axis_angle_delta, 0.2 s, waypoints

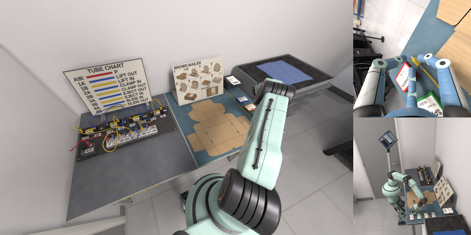R 239 -517 34, -69 -2 -72, 72 2 -69, 27, tips 0 -21 147, 19 11 147, -19 11 147. Base. Head -20 53. Camera 38 185 709, 56 -21 -80, -34 -94 0

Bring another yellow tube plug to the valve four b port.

position: 0.1 0.2 -0.8; rotation: -0.27 -0.80 0.53 0.1; gripper: 2.7; thumb: 0.0 -0.1 0.0; index: 0.0 0.0 0.1; middle: 0.0 0.0 0.0
